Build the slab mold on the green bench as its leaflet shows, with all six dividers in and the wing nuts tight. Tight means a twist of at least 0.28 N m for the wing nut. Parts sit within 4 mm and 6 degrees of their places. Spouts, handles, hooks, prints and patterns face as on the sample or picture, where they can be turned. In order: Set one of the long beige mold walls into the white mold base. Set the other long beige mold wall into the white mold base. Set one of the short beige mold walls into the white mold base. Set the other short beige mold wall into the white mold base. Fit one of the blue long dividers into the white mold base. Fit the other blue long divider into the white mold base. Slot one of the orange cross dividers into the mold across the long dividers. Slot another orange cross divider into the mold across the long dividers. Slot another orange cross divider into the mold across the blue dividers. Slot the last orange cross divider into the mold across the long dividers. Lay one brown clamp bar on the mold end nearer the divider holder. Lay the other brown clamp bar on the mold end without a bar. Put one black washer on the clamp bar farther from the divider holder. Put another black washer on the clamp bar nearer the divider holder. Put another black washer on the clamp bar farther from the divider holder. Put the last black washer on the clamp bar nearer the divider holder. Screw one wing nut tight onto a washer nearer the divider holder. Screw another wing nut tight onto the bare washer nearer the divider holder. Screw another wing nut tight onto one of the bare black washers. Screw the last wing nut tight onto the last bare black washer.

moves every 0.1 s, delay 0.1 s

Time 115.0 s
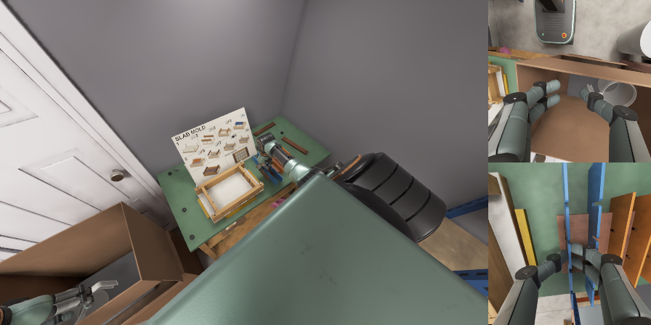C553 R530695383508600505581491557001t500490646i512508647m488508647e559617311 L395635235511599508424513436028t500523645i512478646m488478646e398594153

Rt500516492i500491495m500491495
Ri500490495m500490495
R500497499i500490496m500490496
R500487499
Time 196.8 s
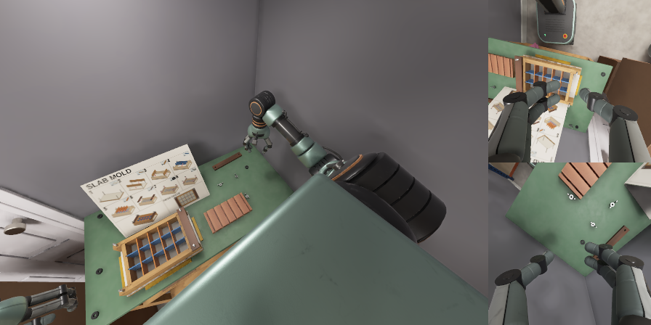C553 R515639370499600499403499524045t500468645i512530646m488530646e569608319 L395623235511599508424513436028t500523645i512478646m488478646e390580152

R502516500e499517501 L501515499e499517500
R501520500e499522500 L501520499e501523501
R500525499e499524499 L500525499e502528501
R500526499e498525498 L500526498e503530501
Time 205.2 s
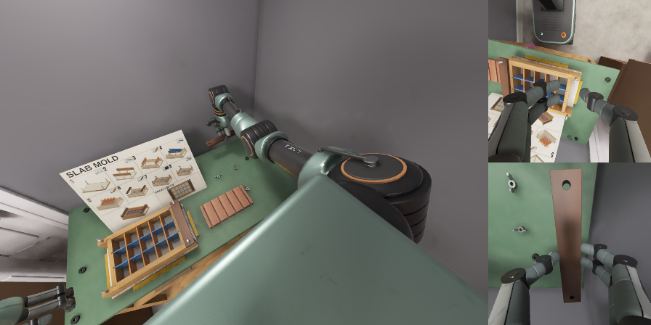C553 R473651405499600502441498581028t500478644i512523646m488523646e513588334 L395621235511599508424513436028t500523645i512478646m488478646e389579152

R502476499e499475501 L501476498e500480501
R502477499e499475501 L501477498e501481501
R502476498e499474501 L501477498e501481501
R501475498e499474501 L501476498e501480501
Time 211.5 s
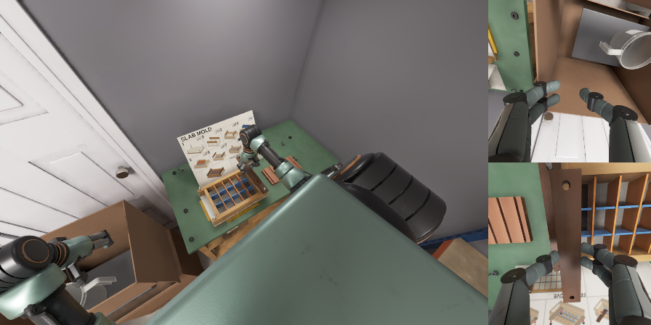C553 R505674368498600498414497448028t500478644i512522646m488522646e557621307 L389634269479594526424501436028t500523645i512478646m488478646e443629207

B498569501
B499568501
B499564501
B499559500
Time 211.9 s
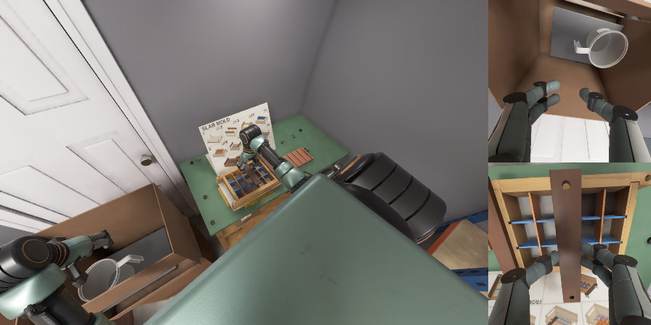C553 R505674368498600498414497448028t500478644i512522646m488522646e557621307 L389634269479594526423501436028t500523645i512478646m488478646e442629207

B499554500
B500549500
B499543501
B499536501
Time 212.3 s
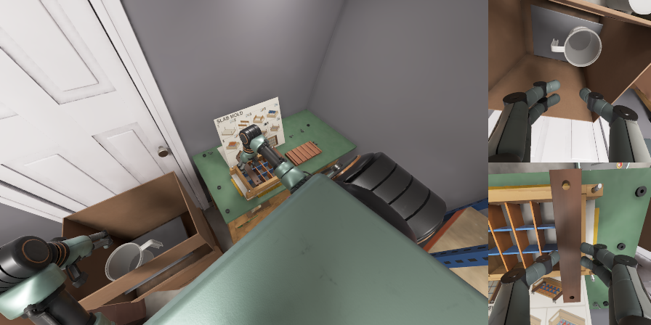C553 R506674368498600498414497448028t500478644i512522646m488522646e556621307 L389635269479594526423501436028t500523645i512478646m488478646e442629206

B499530500
B500523500
L503499501500500501500 B500517500
B500509500
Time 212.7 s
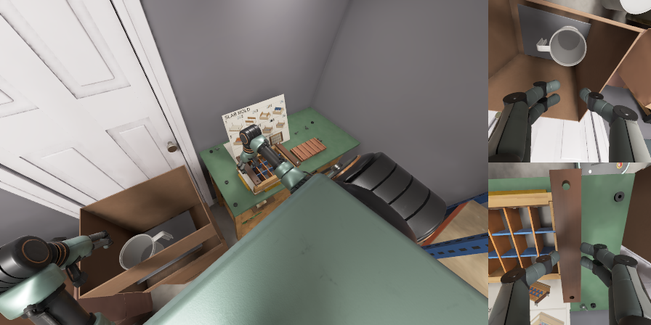C553 R506674368498600498414497448028t500478644i512522646m488522646e555621306 L389635269479594526423501436028t500523645i512478646m488478646e441629205

hold
hold
hold
hold
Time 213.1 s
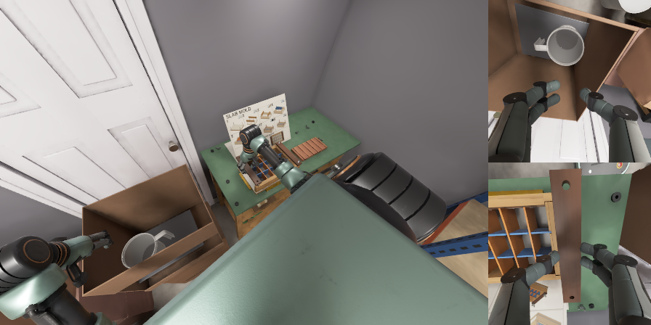C553 R505674368498600498414497448028t500478644i512522646m488522646e554621305 L389635269478594526423500436028t500523645i512478646m488478646e440629204

hold
hold
hold
hold
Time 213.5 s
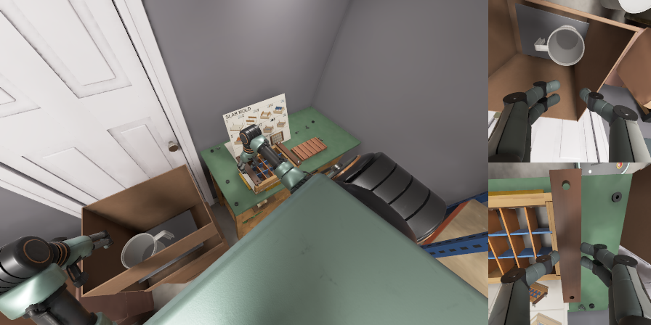C553 R505674368498600498414497448028t500478644i512522646m488522646e554621305 L389635269478594526423500436028t500523645i512478646m488478646e441629204

hold
R502505499
R502509499
R501507499
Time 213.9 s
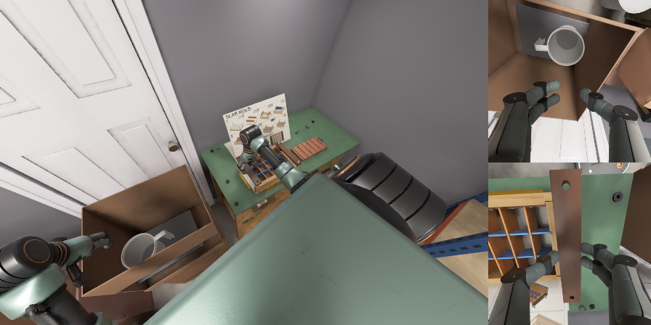C553 R506675368498600498414497448028t500478644i512522646m488522646e554621305 L389635269478594526423500436028t500523645i512478646m488478646e440629204

R500502499
hold
Rt500518494
hold
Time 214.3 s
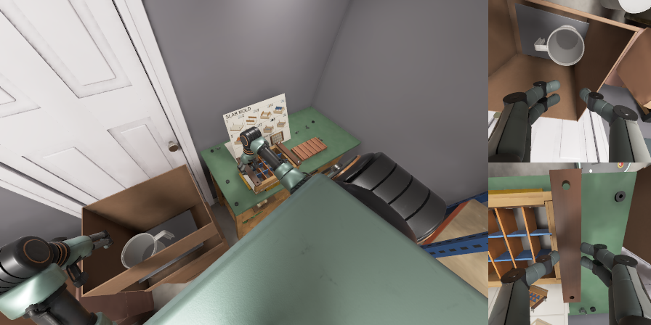C553 R506677368498600498414497448028t500477644i512522646m488522646e554621305 L389635269478594526423500436028t500523645i512478646m488478646e441629204

R501499500
R502500501501500500500
R503501502
R503501502501499500500
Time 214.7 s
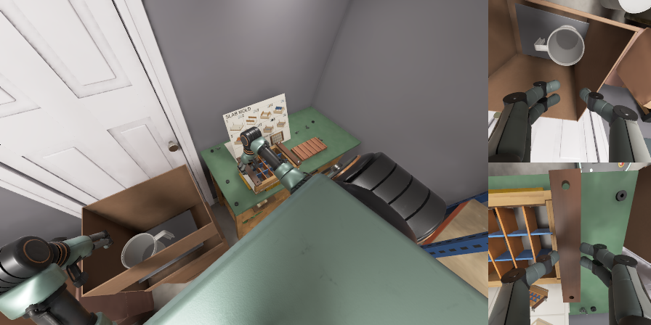C553 R506677368498600499414498448028t500477645i512522645m488522645e554621305 L389635269478594526423500436028t500523645i512478646m488478646e440629204

R502501502
R502501502
R502502500
R501503499
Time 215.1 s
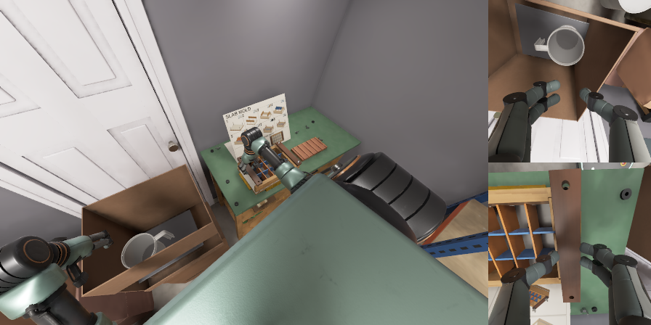C553 R507678370498600499415498448028t500477645i512522645m488522645e554621305 L389635269478594526423500436028t500523645i512478646m488478646e440629204

R500504499t500520492i500485495m500485495
R500503499
hold
hold
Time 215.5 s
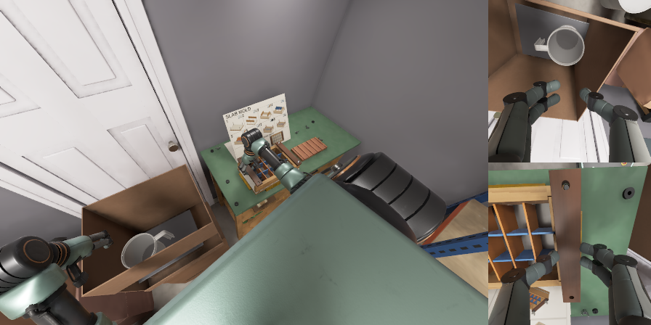C553 R507680370498600499415498448028t500477645i512522645m488522645e554621305 L389635269478594526423500436028t500523645i512478646m488478646e440629204

hold
R500505499
R500510499
R500512499501500501500
R500510499
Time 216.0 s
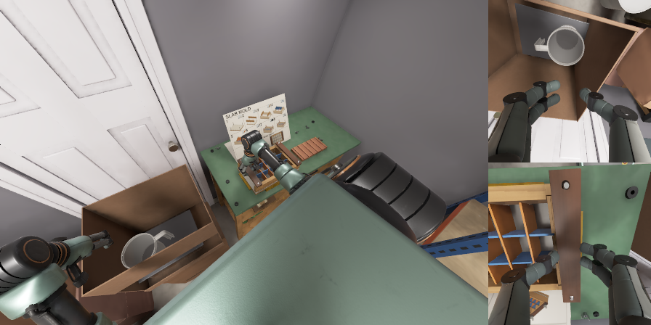C553 R507683370498600499415498448028t500477645i512522645m488522645e553621304 L389635269478594526423500436028t500523645i512478646m488478646e440629204

R501508498
R500504499
R500501499
R500500499
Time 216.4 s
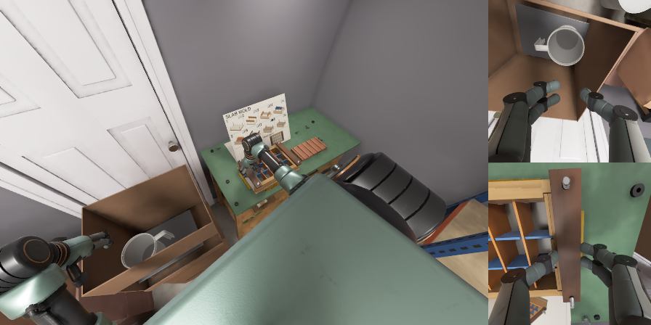C553 R507686370497600500415497448028t500477645i512522645m488522645e553622304 L389635269478594526423500436028t500523645i512478646m488478646e440629204

hold
hold
Rt500510497i500492498m500492498
R500499499t500499500i500499500m500499500
R500498499t500498500i500501500m500501500
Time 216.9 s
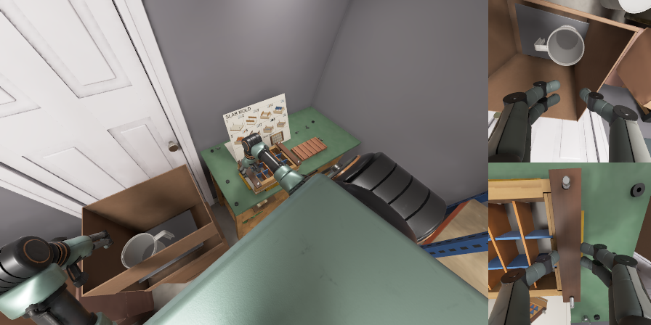C553 R507686370497600500415498448028t500477645i512522645m488522646e553622304 L389635269478594526423500436028t500523645i512478646m488478646e440629204

R500496499t500497500i500503500m500503500
R501488499t500497500i500504500m500504500
R500480496t500495500i500506500m500506500
R494479483
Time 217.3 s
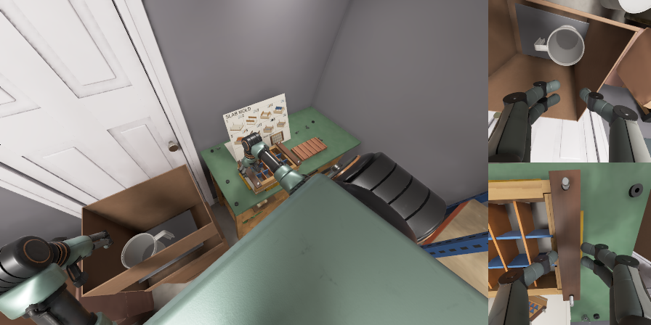C553 R507685370497600500415497448034t500473645i512525646m488525646e553622304 L389635269478594526423500436028t500523645i512478646m488478646e440629204

R487484468i500504501
R482493458t500498501m500502501
R480499454
R480503455
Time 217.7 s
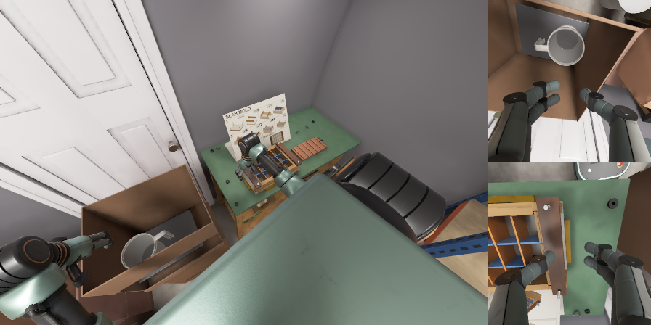C553 R502678359497600500415498447044t500469645i512530646m488529646e554624297 L389635269478594526423500436028t500523645i512478646m488478646e440629204

R482503459
R487502469
R492501479
R496500489
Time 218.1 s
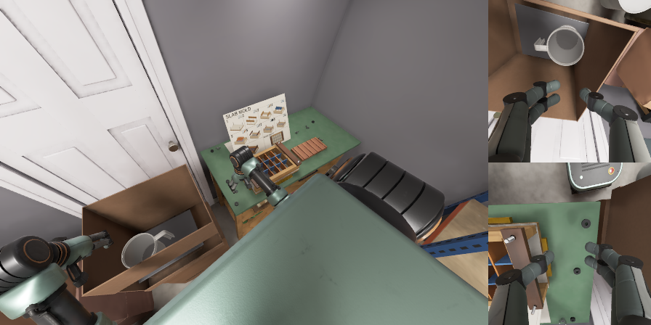C553 R495680344497600500415498448045t500468646i512531647m488530647e548629283 L389635269478594526423500436028t500523645i512478646m488478646e441629205

hold
hold
hold
hold
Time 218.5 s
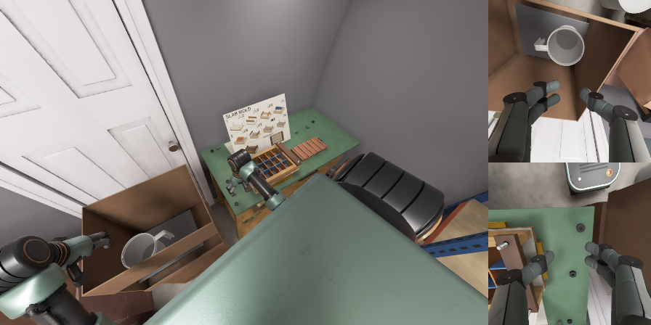C553 R494680341497600500415497448045t500468646i512531647m488530647e547629280 L389635269478594526423500436028t500523645i512478646m488478646e440629204

hold
R501500499
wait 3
Rt500498500i500502500m500503500
Rt500487503i500513503m500513503
Rt500473504i500527503m500528503
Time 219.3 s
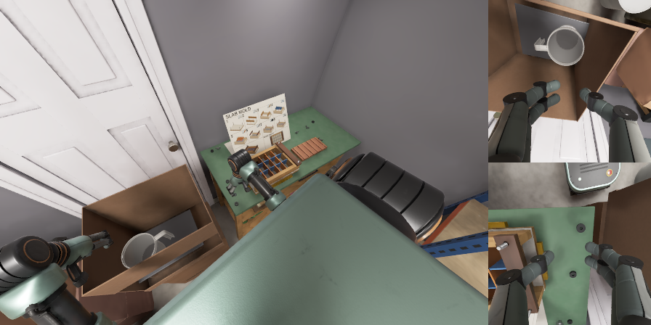C553 R494680341497600500415497448047t500467646i512531647m488531647e547629280 L389635269478594526423500436028t500523645i512478646m488478646e440629204

Rt500462500i500537500m500533501
Rt500471498m500531497
Ri500520496m500520496
Rt500492497
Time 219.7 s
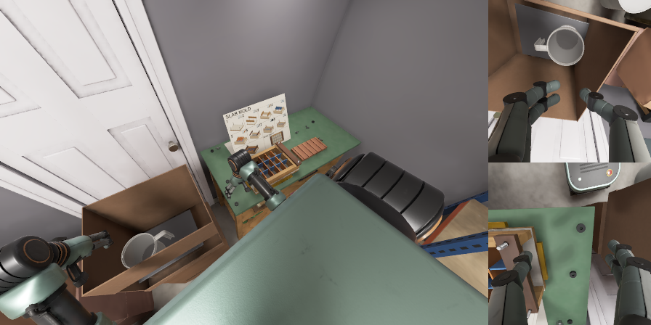C553 R494680341497600500415497448119t500431648i512567648m488567649e547629280 L389635269478594526423500436028t500523645i512478646m488478646e440629204

hold
hold
R499505497500506500500t500507500i500491500m500492500
R497511493500513500500t500512500i500487500m500488500
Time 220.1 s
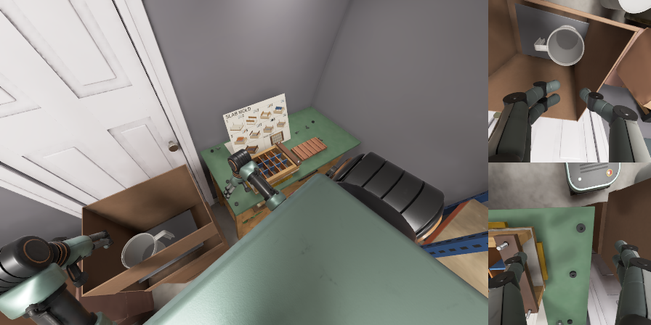C553 R494680341497600500415498448126t500426645i512574646m488573647e547629280 L389635269478594526423500436028t500523645i512478646m488478646e440629204

R495519488499521500500t500512500i500488500m500489500
R494524485499526500500t500509499i500489499m500489499
R493525485500527500500t500506500i500488500m500489500
R493524486500525500500t500505500i500488500m500489500
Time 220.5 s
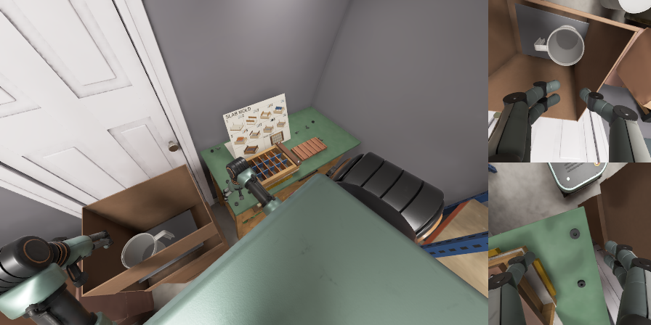C553 R492689336497600499403497477101t500440646i512557646m488558647e544630276 L389635269478594526423500436028t500523645i512478646m488478646e440629204

R495521490500518500500t500505500i500487499m500488500
R498517494500510500500t500507499i500488494m500488496
R500509498t500508499i500488489m500488492
R501503499t500509500i500487486m500487486
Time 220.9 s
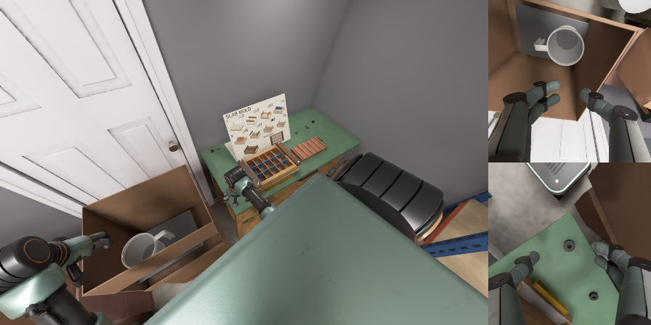C553 R490697333498600500400498499078t500447645i512541643m488543645e542630272 L389635269478594526423500436028t500523645i512478646m488478646e441629205

Rt500509497i500489489m500488487
Rt500509494i500489494m500489492
Rt500509490i500490498m500490496
Rt500513487i500494500m500494499
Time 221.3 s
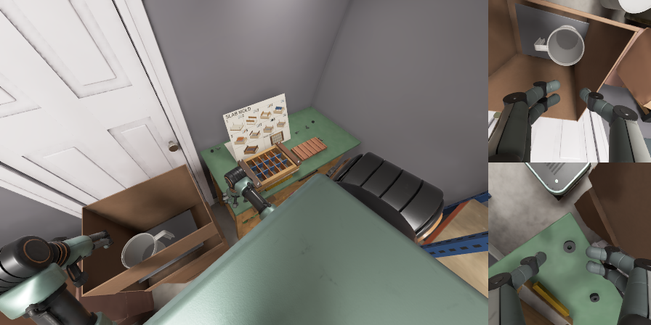C553 R490698333498600500400498499053t500459641i512528631m488529631e541630272 L389635269478594526423500436028t500523645i512478646m488478646e440629205

Rt500511490i500495500m500494500
Rt500509494m500496500
Rt500506498
Rt500505500
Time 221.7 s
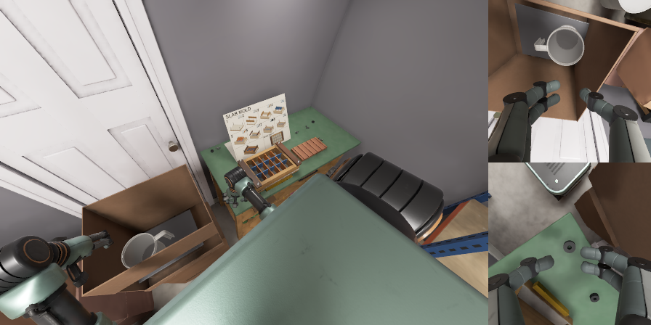C553 R490698333498600500400498499033t500471630i512522631m488522631e542630272 L389635269478594526423500436028t500523645i512478646m488478646e440629204

Rt500505500
Rt500506499i500498499m500498499
Rt500502500i500499500m500499500
Rt500502499i500497499m500497499
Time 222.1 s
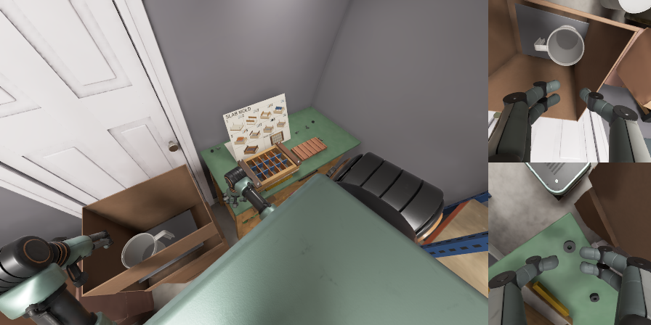C553 R490697333498600500400498499026t500478629i512520630m488521630e542630272 L389635269478594526423500436028t500523645i512478646m488478646e440629204

Rt500501500i500501500m500501500
Rt500501500i500501500m500501500
hold
R500500499
R500508499
R500517499500501500500
R501521499
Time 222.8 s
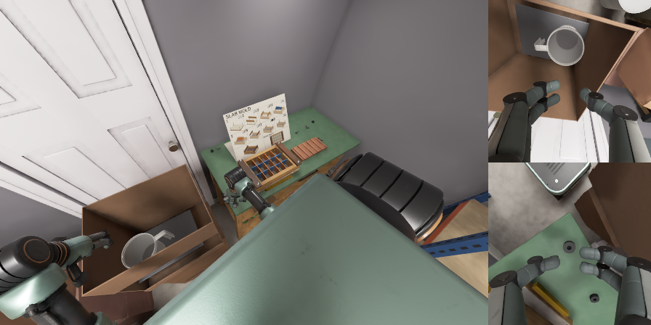C553 R490699333498600500400498499025t500479629i512521630m488521630e541630272 L389635269478594526423500436028t500523645i512478646m488478646e440629205

R500520499
R500514499
R500508499
R501503499
